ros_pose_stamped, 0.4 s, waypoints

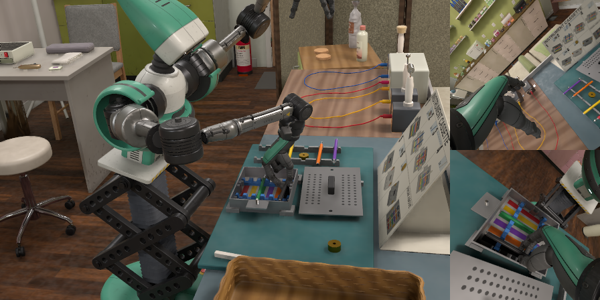R 507 -134 42, 33 1 -95, -94 -7 -33, 5, tips 15 35 125, 24 54 126, 6 56 125, -10 41 58, -21 41 53. L 480 281 410, 0 0 -100, -100 0 0, 96, tips 15 12 123, 21 -106 124, 4 -106 125, -13 -107 122, -28 -104 102. Base. Camera 893 -1366 765, -37 82 -43, 92 38 -8
right_pose: {position: {x: 0.5074, y: -0.1342, z: 0.0417}, orientation: {x: -0.723, y: 0.671, z: -0.118, w: 0.115}}
right_gripper: {position: 0.0048}
right_thumb: {thumb_x: 0.0150, thumb_y: 0.0354, thumb_z: 0.1246}
right_index: {index_x: 0.0237, index_y: 0.0543, index_z: 0.1257}
right_middle: {middle_x: 0.0059, middle_y: 0.0561, middle_z: 0.1253}
right_ring: {ring_x: -0.0103, ring_y: 0.0414, ring_z: 0.0584}
right_little: {little_x: -0.0215, little_y: 0.0409, little_z: 0.0532}
left_pose: {position: {x: 0.4802, y: 0.2806, z: 0.4096}, orientation: {x: 0.708, y: -0.707, z: 0.000, w: 0.001}}
left_gripper: {position: 0.0960}
left_thumb: {thumb_x: 0.0151, thumb_y: 0.0120, thumb_z: 0.1231}
left_index: {index_x: 0.0211, index_y: -0.1057, index_z: 0.1242}
left_middle: {middle_x: 0.0040, middle_y: -0.1062, middle_z: 0.1253}
left_ring: {ring_x: -0.0125, ring_y: -0.1069, ring_z: 0.1215}
left_little: {little_x: -0.0281, little_y: -0.1044, little_z: 0.1022}
base: {forward: 0.0000, left: 0.0000, turn_left: 0.000}

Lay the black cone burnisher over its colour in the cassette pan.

right_pose: {position: {x: 0.5076, y: -0.1345, z: 0.0412}, orientation: {x: -0.723, y: 0.671, z: -0.118, w: 0.115}}
right_thumb: {thumb_x: 0.0151, thumb_y: 0.0347, thumb_z: 0.1246}
right_index: {index_x: 0.0238, index_y: 0.0548, index_z: 0.1256}
right_middle: {middle_x: 0.0060, middle_y: 0.0564, middle_z: 0.1253}
right_ring: {ring_x: -0.0097, ring_y: 0.0409, ring_z: 0.0589}
right_little: {little_x: -0.0209, little_y: 0.0408, little_z: 0.0532}
left_pose: {position: {x: 0.4802, y: 0.2805, z: 0.4093}, orientation: {x: 0.708, y: -0.707, z: 0.000, w: 0.000}}
base: {forward: 0.0002, left: -0.0001, turn_left: -0.001}
